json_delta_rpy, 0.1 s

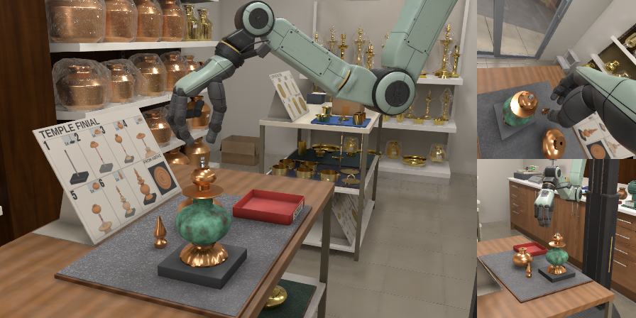R 568 311 279, -1 0 -100, 83 56 -1, 26, tips 20 34 149, 31 79 150, 8 79 150, -14 48 80. Camera 204 1152 476, 30 -92 -26, -95 -32 1

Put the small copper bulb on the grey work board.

{"arm": {"position": {"x": -3.3, "y": 4.8, "z": 4.0}, "rotation": {"roll": 0.0, "pitch": 0.0, "yaw": 0.6}, "grip": 0.39, "thumb": {"thumb_x": 0.0, "thumb_y": -3.4, "thumb_z": 0.0}, "index": {"index_x": 0.0, "index_y": 3.5, "index_z": 0.0}, "middle": {"middle_x": 0.0, "middle_y": 3.7, "middle_z": 0.0}}}
